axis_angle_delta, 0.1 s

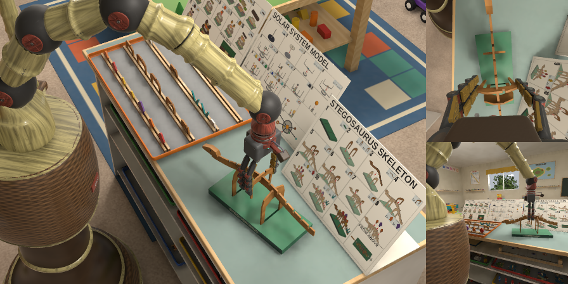R 695 5 149, 0 1 -100, 65 76 1, 90. Camera 743 -1068 1466, -11 67 -74, 99 16 -1

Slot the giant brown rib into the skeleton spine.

position: 0.0 0.1 -0.5; gripper: 8.0
